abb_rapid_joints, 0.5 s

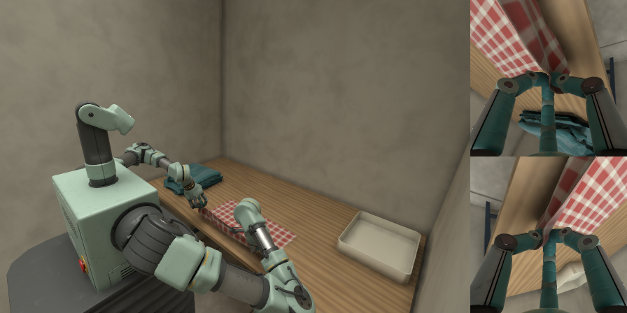R joints 46 43 -49 131 92 -132 112, 466 -213 887, 44 0 -90, 90 0 44, 0, tips 0 -9 146, 6 4 145, -5 4 144. L joints 84 46 -99 128 81 -96 117, 478 186 889, 44 0 -90, -90 0 -44, 1, tips 0 9 145, 7 -4 144, -6 -4 145. Torso joints 355. Base. Camera -120 -600 1531, 68 64 -36, 69 -73 2
T_ROB_R: MoveAbsJ [45.5,42.8,-49.4,131.1,92.2,-132.3,112.4], vmax, fine, tool0;
T_ROB_R: g_MoveTo 0.0;
T_ROB_R: Set_thumb [0.0,-9.2,145.7];
T_ROB_R: Set_index [6.5,3.8,144.7];
T_ROB_R: Set_middle [-4.5,3.9,143.7];
T_ROB_L: MoveAbsJ [84.0,45.7,-98.9,128.4,81.3,-96.0,116.6], vmax, fine, tool0;
T_ROB_L: g_MoveTo 0.8;
T_ROB_L: Set_thumb [0.0,9.4,145.0];
T_ROB_L: Set_index [7.2,-4.4,144.5];
T_ROB_L: Set_middle [-5.9,-4.5,144.8];
Set_torso [354.8];
Set_base [0.0,0.0,0.0];

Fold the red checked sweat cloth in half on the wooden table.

T_ROB_R: MoveAbsJ [45.5,42.8,-49.4,131.0,92.2,-132.3,112.3], vmax, fine, tool0;
T_ROB_R: Set_thumb [0.0,-1.0,141.4];
T_ROB_R: Set_index [-1.9,-1.4,139.4];
T_ROB_R: Set_middle [0.4,0.0,139.8];
T_ROB_L: MoveAbsJ [84.0,45.6,-98.9,128.2,81.3,-95.9,116.5], vmax, fine, tool0;
T_ROB_L: g_MoveTo 0.0;
T_ROB_L: Set_thumb [0.0,3.3,142.0];
T_ROB_L: Set_index [-1.5,0.7,139.4];
T_ROB_L: Set_middle [2.6,1.1,139.6];
Set_base [79.3,-0.1,-0.2];
